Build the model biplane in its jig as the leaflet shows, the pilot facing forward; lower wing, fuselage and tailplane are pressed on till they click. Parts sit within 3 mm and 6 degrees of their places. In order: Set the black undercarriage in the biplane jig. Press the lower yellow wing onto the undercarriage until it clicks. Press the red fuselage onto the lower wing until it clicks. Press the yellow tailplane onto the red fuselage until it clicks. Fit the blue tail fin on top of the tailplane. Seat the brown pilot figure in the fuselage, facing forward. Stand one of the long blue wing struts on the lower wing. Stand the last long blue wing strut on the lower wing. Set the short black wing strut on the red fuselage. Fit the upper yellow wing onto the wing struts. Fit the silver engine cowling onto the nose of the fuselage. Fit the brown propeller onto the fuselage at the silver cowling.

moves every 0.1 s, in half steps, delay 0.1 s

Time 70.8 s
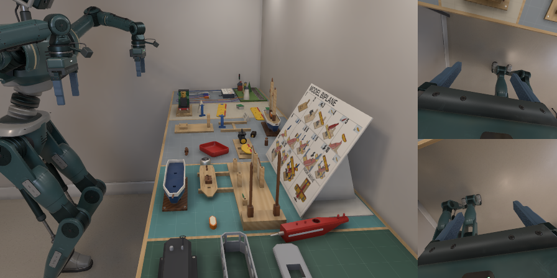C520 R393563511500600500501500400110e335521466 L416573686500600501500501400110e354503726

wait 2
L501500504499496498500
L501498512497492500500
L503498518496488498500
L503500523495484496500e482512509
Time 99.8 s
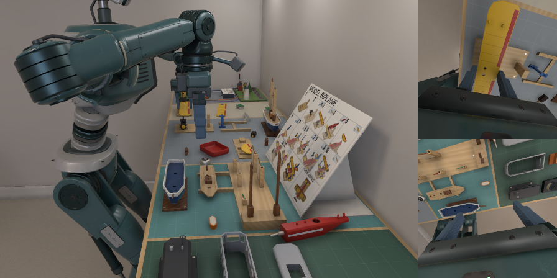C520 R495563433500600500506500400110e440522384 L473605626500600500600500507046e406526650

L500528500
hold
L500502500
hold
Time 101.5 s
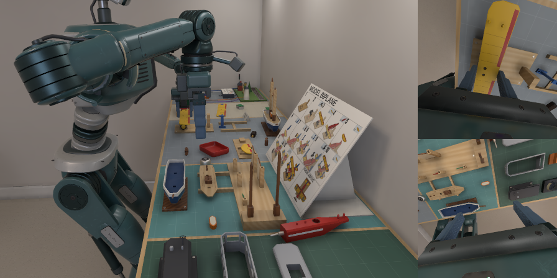C520 R495563433500600500506500400110e440522384 L473611625499600500600501506046e410527651

L500510500
L500510500
L500508500
L500500500
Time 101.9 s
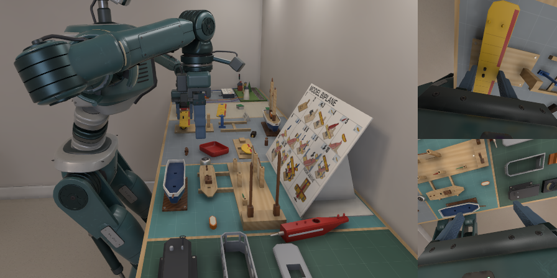C520 R495563433500600500506500400110e440522384 L473614625499600500600501506046e411527651

hold
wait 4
L500506500
L500512500
L500516500
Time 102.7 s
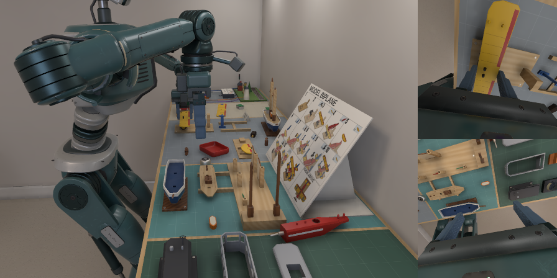C520 R495563433500600500506500400110e440522384 L473614625499600500600501506046e411527651

L500522500
L500522500
hold
hold
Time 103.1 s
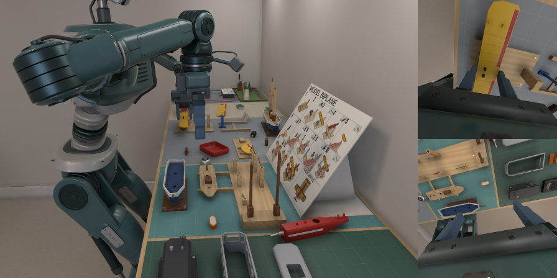C520 R495563433500600500506500400110e440522384 L472614625499600501600500506046e411527651

L500510500
L500502500500500500513
L500500500
hold
L500498500
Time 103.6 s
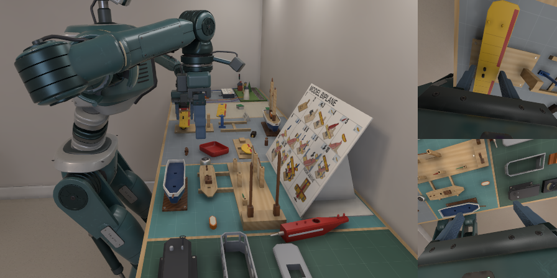C520 R495563433500600500506500400110e440522384 L472614625499600501600501506059e411527651

hold
hold
hold
L500486500
L502468499
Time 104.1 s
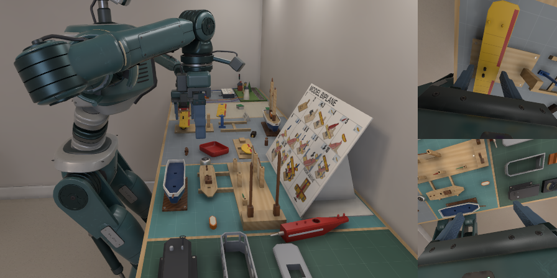C520 R495563433500600500506500400110e440522384 L472614625499600501600501506059e411527651

L508446497
L518430494
L539422485
L557422476
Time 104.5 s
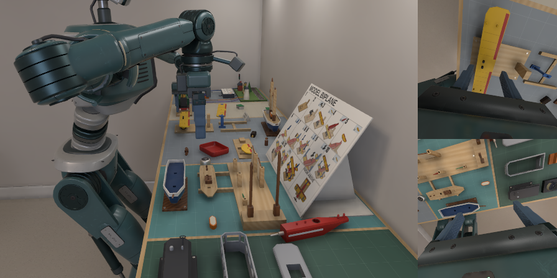C520 R495563433500600500506500400110e440522384 L475601624500600501600500506059e410527651

L568424471
L574428469
L577432469
L576436467499500498500
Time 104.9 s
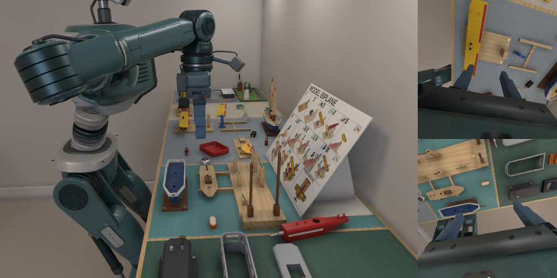C520 R495563433500600500506500400110e440522384 L488586619499600501600500506059e423530653

L570444469
L561452474
L544466482e557498492
L527480489e532494493
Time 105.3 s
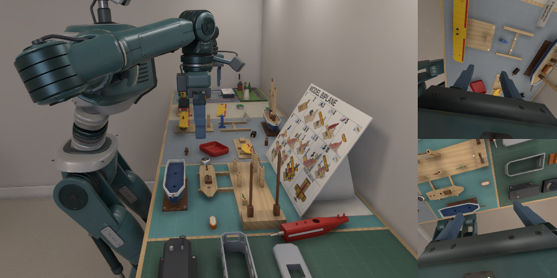C520 R495563433500600500506500400110e440522384 L505573612500600500600500506059e445533651

L512492496
hold
hold
hold
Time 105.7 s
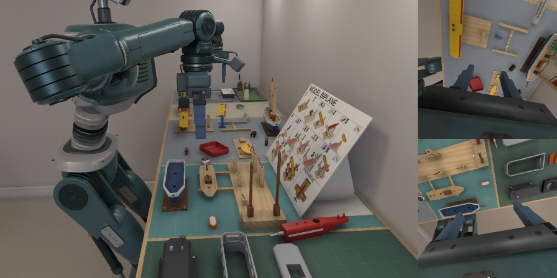C520 R495563433500600500506500400110e440522384 L507571611500600500600500506059e446532651

R501500502502502499500
R502502509506504501500
R502502516511510502500
R505502524516516501500
R509502531521520501500
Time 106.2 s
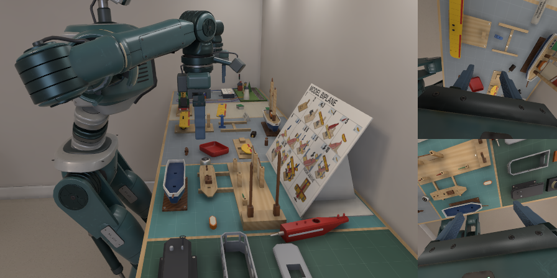C520 R495563435500600504503504400110e440522384 L507571611500600500600500506059e446532651

R512502539528526504500
R515498546533532507500
R518492554537538509500
R522486559542544513500e504514499
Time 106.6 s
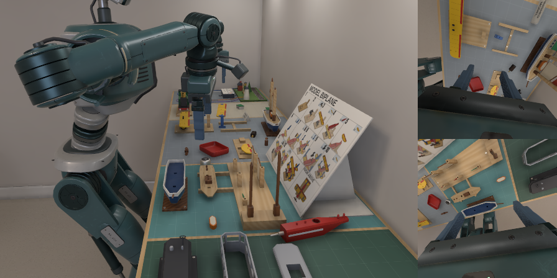C520 R498563445499596528480527406110e441525384 L507571611500600500600500506059e446532651

R527478562548550516500e502512499
R536470563553554523500
R544462562557558529500
R551452557559562535500
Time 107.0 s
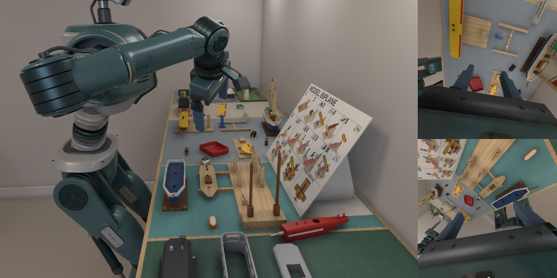C520 R504559457502583556447548430110e441527384 L507571611500600500600500506059e446533651

R562442548563566543500
R573436537569568551500
R585434523575568559500
R598434503578568566500e510516500
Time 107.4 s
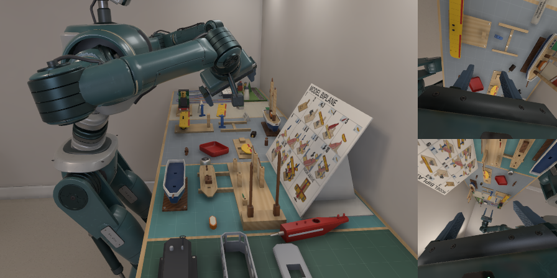C520 R519545468518546587408539499110e444532384 L507571611500600500600500506059e446533651

R609434485585568571500
R617434466589568573500e516520501
R619440452593562573500
R616440442594556564500e525514503
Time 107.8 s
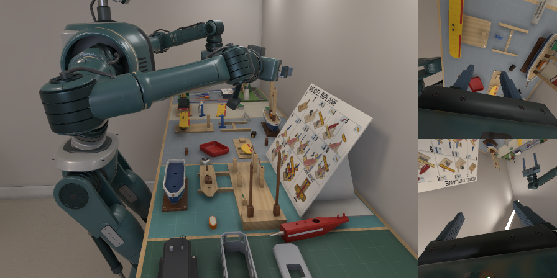C520 R543531464550506587418470549110e448537385 L507571611500600500600500506059e446532651

R607452436590552559500
R596466434584550557500
R586490437579546558500
R576510442575542559500e529486505
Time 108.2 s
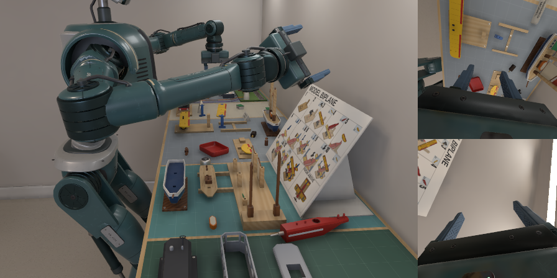C520 R563522453577488563458417536110e452538386 L507571611500600500600500506059e446532651

R567534446572542565500e533490507
R559566452575544579500e537486509
R539580465568542579500e536482511
R515586476554538574500e531482511 Le501498502
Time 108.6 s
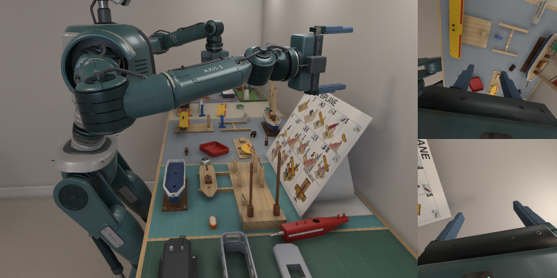C520 R579530442595509530513402486110e461534388 L507571611500600500600500506059e446532651

R497588482546536573500e528478511 Le501500502
R483586478540538573500e527476512 Le501500502
R475578467532540569500e524478512 Le501500502
R467568460526542563500e525480513
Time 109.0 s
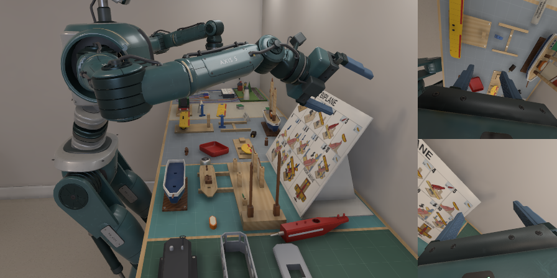C520 R579546437587546515547427451110e465530390 L507571611500600500600500506059e446532651

R462556456520542560500e522476513
R456544458515540556500e522478513
R451532462513538553500e518484511
R449522466512534549500e516480511
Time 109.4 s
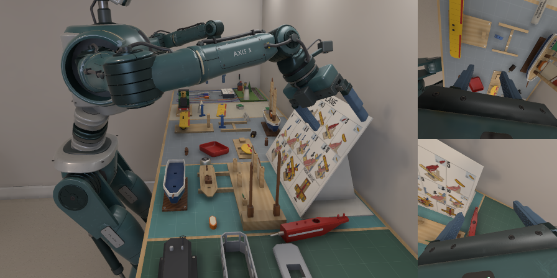C520 R571559428561579502553461425110e470526393 L507571611500600500600500506059e446533651

R449512473510530546500e513480510
R449504479507528540500e516482511 L500500500
R451498485505524536500e512484509
R454494490505520534500e509484508
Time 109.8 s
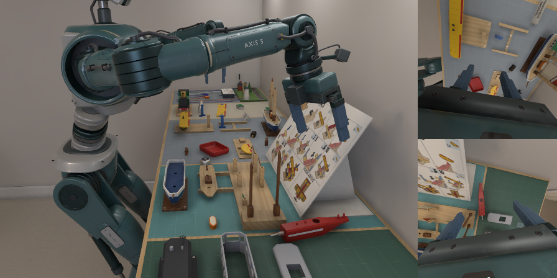C520 R559562421528596498541486410110e473521395 L507571611500600500600500506059e446532651

R460490493506518528500
R466488495504514525500
R472488496503512520500
R478490497502508516500
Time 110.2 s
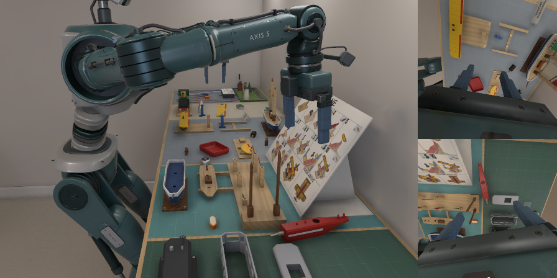C520 R550560420507600499531497405110e475519396 L507571611500600500600500506059e446533651

R483492498501506512500
R492496499
R497498500
hold
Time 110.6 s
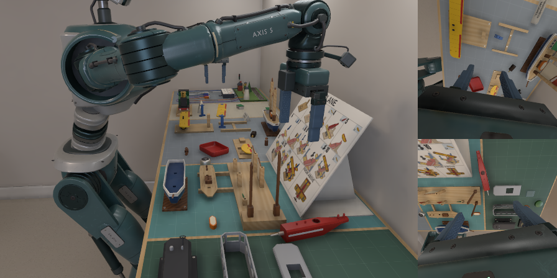C520 R547559419500600500527500404110e475519397 L507571611500600500600500506059e446533651

R500500500
hold
R500500500501500502460
R510500503501500502460e505490506
R523500507500500500460
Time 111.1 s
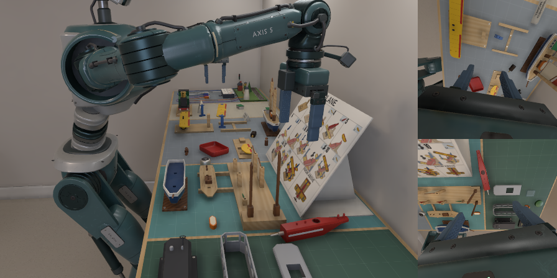C520 R547558419500600500527500404103e475519397 L507571611500600500600500506059e446533651

R535518513500500500460
R544548514500500500460
R542576513500500500465
R533594510
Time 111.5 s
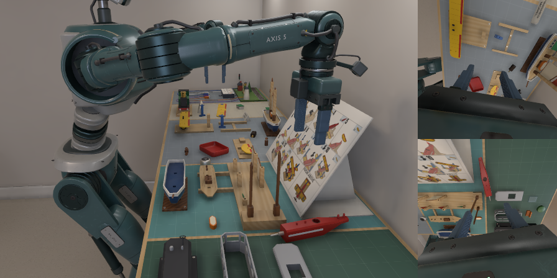C520 R556568422499600500527500404063e483520402 L507571611500600500600500506059e446533651

R522602509
R514604505e513530508
R510604503
R507604502
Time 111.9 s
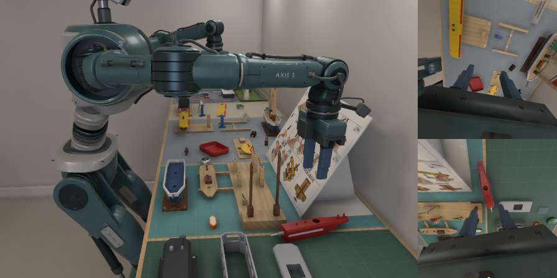C520 R560588423499600500527500404046e486525404 L507571611500600500600500506059e446532651

R504594502
R503578500
R500558500
R500544500
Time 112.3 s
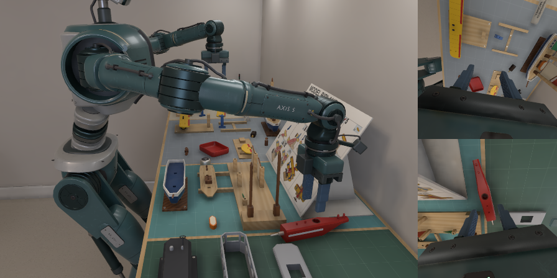C520 R561608424499600500528501404046e489535406 L507571611500600500600500506059e446532651

R500526500
hold
R500500500
hold
hold
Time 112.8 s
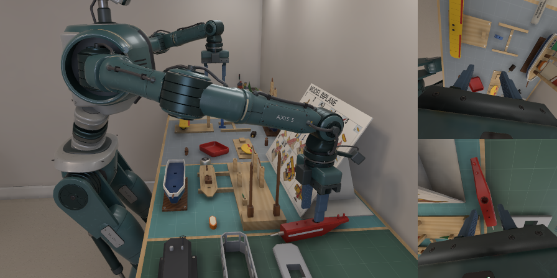C520 R561612424500600500528501404046e489536407 L507571611500600500600500506059e446532651

R496510501499500498500
R492524503
R492542503
R498548501e507514510
R500540500
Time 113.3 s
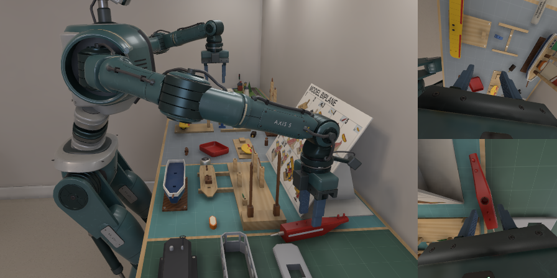C520 R559618425500600500528500404046e490539407 L507571611500600500600500506059e446532651

R500524500
R500512500
R500504500
hold
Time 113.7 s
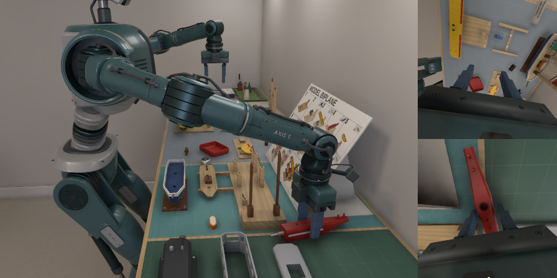C520 R559623424500600500528500404046e490540408 L507571611500600500600500506059e446532651

R500500500499500498496
hold
R500500500500500500496
hold
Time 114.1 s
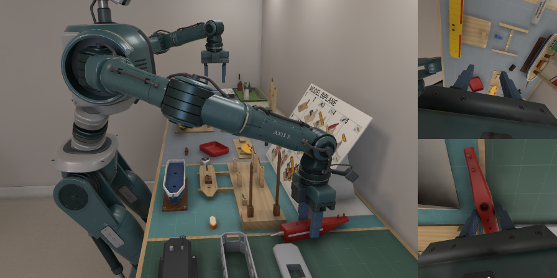C520 R560623425501600500528499404042e490540408 L507571611500600500600500506059e446532651

R500500500500500500496
hold
R500500500500500500496
hold
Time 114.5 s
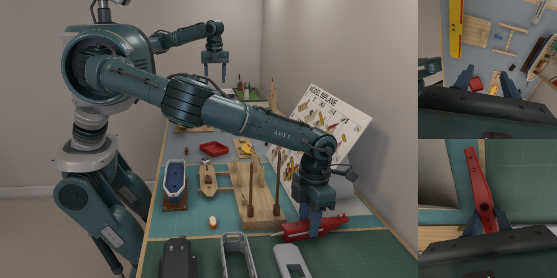C520 R559623425501600500528499404034e490540408 L507571611500600500600500506059e446532651

R500500500500500500496
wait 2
R500484500
R500464500
R503436500
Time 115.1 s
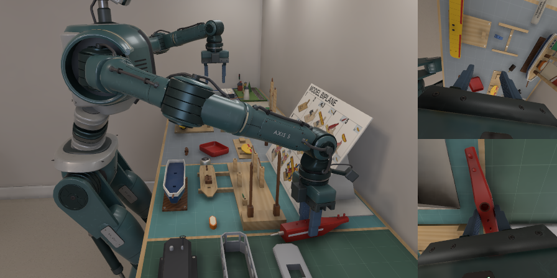C520 R560621424501600500528499404032e489539407 L507571611500600500600500506059e446532651

R503414500
R503398500e490456487
R503394500501498502500e492454493
R498392501e492460493
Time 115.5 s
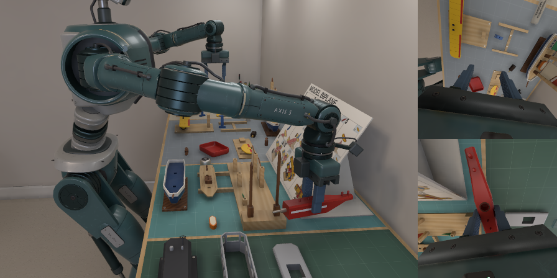C520 R560601424501600500528499404032e487530404 L507571611500600500600500506059e446532651

R493392500e486462491
R479394499e479458486
R460402497
R440414498
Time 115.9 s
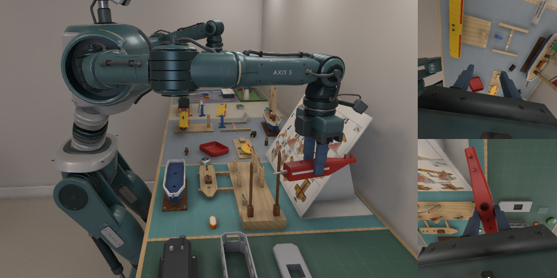C520 R557578424501600500528500404032e482522401 L507571611500600500600500506059e446532651

R426426496
R424442495
R426460496
R445476497
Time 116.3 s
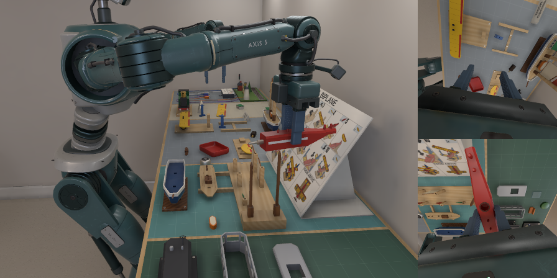C520 R543564423501600500528500404032e473520395 L507571611500600500600500506059e446532651

R466488498
R484496499498500501500
R496498501
hold
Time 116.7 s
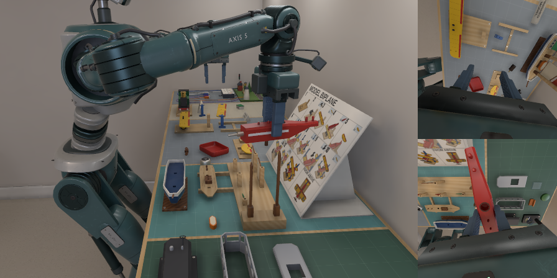C520 R535561423501600499528499404032e466521391 L507571611500600500600500506059e446532651

hold
hold
B500502500
B499505500
B499509500
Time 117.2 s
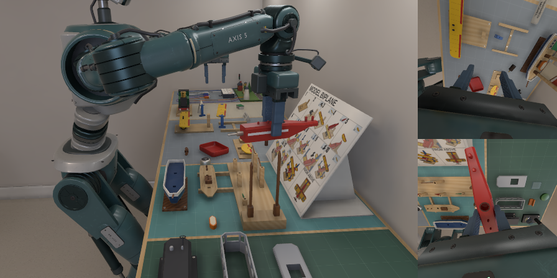C520 R535561423501600499528499404032e466521392 L507571612500600500600500506059e446532651

B498513500
B498516500
B497519500
B497522500
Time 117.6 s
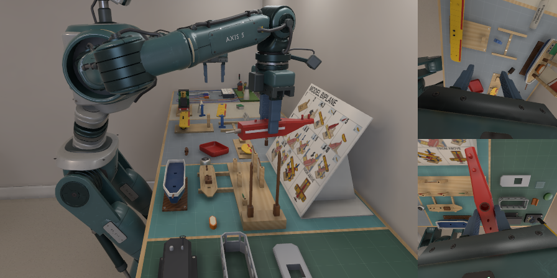C520 R534561428501600499528499404032e465521397 L506571617500600500600500506059e445532656

B497526500
B497528500
B496530500
B495532500
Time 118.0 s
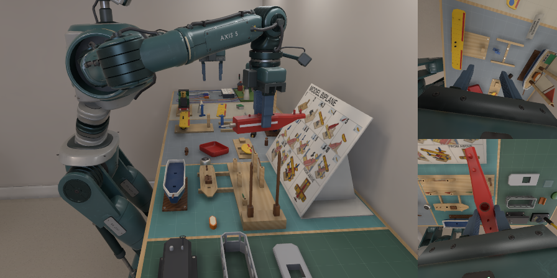C520 R531561441501600499528499404032e463521411 L504571629500600500600500506059e443532670

B495535500
B495536499
B495537499
B495538500
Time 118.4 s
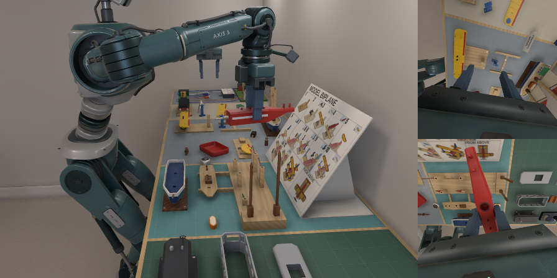C520 R528561456501600499528499404032e459521426 L501571644500600500600500506059e440532686

B495539500
B495539500
B495538500
B495537500
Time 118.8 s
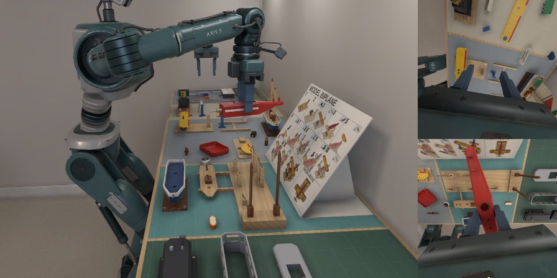C520 R525561471501600499528499404032e457521439 L498571659500600500600500506059e437532698

B495537500
B495536500
B496534500
B496532500
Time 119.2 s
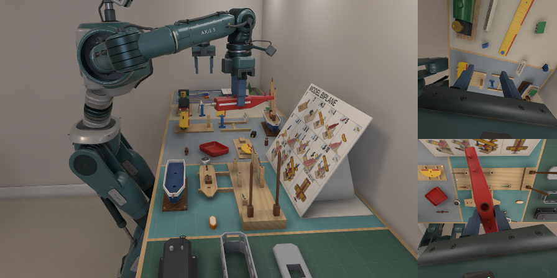C520 R522561487501600499528499404032e454521455 L495571675500600500600500506059e434532715

B496530500
B496527500
B497524500
B497522499
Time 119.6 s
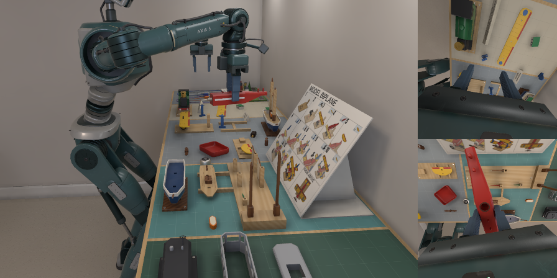C520 R519560501501600499528499404032e451521471 L492571690500600500600500506059e431532730

B497519499
B498515500
B499511501
B499508500
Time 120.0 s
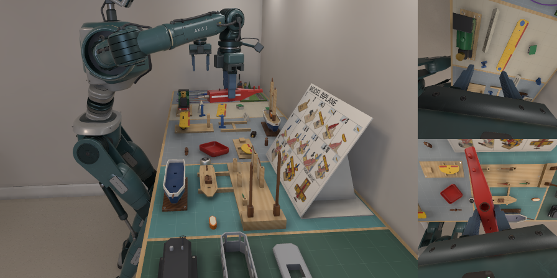C520 R518560508501600499528499404032e450521476 L491571697500600500600500505059e430532736

B499504500
hold
hold
hold
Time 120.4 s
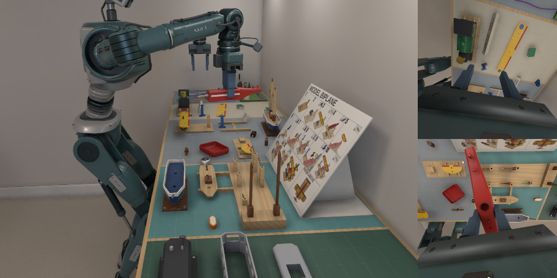C520 R518561510501600499528499404032e449521479 L490571699500600500600500506059e430532738

hold
hold
R495504514
R489508528500502500500
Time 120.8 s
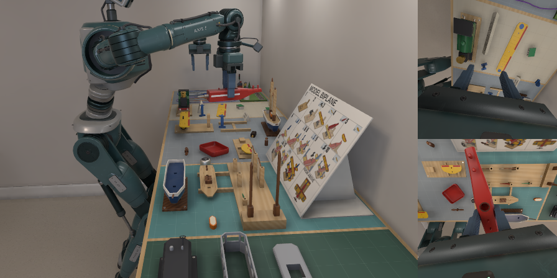C520 R518561510501600499528499404032e449521479 L490571698500600500600500506059e430532738

R480516553500504500500
R473522576500504500500
R468528590498504501500
R466528594500506500500
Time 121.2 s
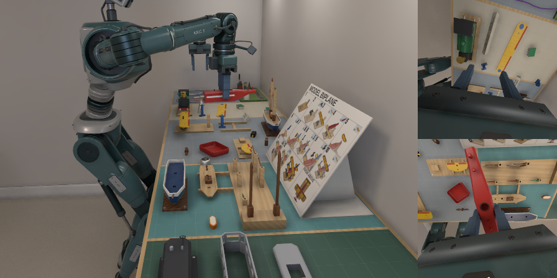C520 R513564521501600499526499403032e451521479 L490571698500600500600500506059e430532738

R464530595500506500500e532494519
R464530595500506500500e539490525
R464530595501506502500e543486530
R466530597501506502500e551490537
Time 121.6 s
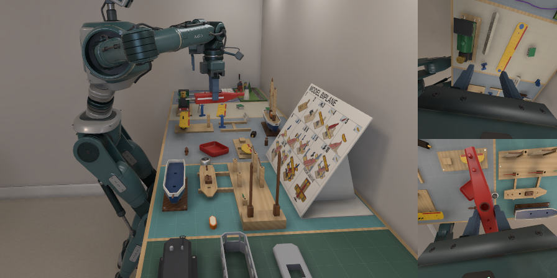C520 R506571542501600499522498402032e458520483 L490571698500600500600500506059e430532738

R467530595500506500500
R466530594
R466532594502504499500
R466532594500506500500
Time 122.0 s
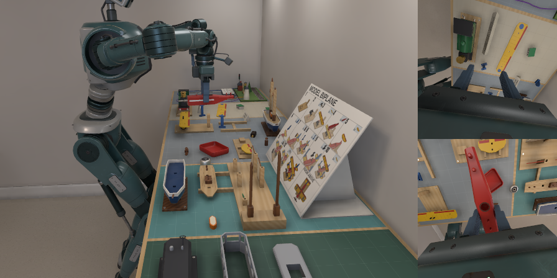C520 R498578563500600499518499402032e470519493 L491571698500600500600500506059e430532738

R467532595500506500500e561498577
R467532595500506500500e558500586
R466534594500506500500e553508590
R467536593502506499500e546512593
